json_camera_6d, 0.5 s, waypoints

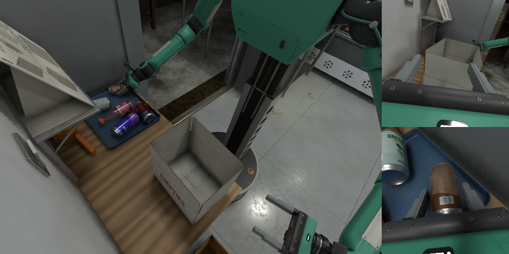R -418 -222 1176, -84 47 27, -25 -78 57, 64. L 200 238 547, -83 -48 28, 55 -64 54, 90. Base. Camera 1667, 9 -60 -79
{"right": {"position": [-0.418, -0.222, 1.176], "rotation": [-0.481, -0.413, -0.773, -0.247, -0.782, 0.572], "gripper": 0.064}, "left": {"position": [0.200, 0.238, 0.547], "rotation": [0.084, -0.603, -0.793, 0.548, -0.637, 0.542], "gripper": 0.090}, "base": [0.000, 0.000, 0.000]}

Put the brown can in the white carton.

{"right": {"position": [-0.418, -0.222, 1.175], "rotation": [-0.478, -0.423, -0.770, -0.236, -0.782, 0.577], "gripper": 0.058}, "left": {"position": [0.201, 0.238, 0.547], "rotation": [0.086, -0.603, -0.793, 0.548, -0.636, 0.543], "gripper": 0.090}, "base": [0.001, 0.001, 0.000]}
